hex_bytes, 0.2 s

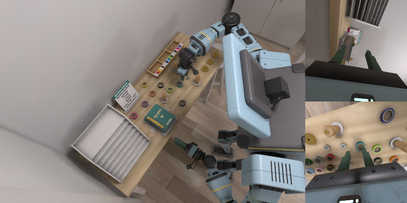R 111 1118 732, 0 100 0, -59 0 -81, 35. L 40 1156 315, -81 -1 58, -1 -100 -2, 60. Base. Camera 1224, -8 89 45, 100 9 0

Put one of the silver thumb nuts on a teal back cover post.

80F642968800800800AE9800800800800800800757800800800
